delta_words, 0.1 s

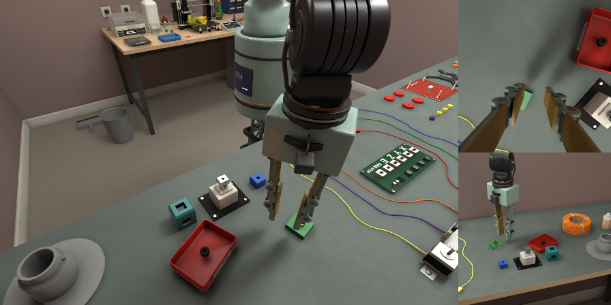R 116 409 291, -1 100 -1, -90 -1 44, 40. Camera 487, -1 64 77, 100 1 0

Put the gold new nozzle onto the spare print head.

R right 32 down 1 away 9 tipaway 1 tipright 1
